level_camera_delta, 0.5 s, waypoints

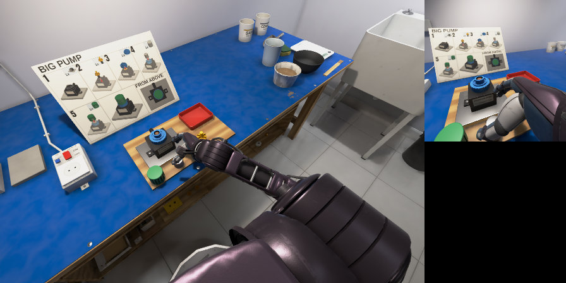R -120 488 331, -68 73 -1, -4 -3 100, 71, tips 13 -2 104, 20 81 105, 5 81 106, -8 34 54, -18 32 49. Base. Camera 580, 0 80 60, 100 0 0

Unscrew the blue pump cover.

R483456509499483471501t500499500i500500500m500501500r500500501l500500500 B500500500
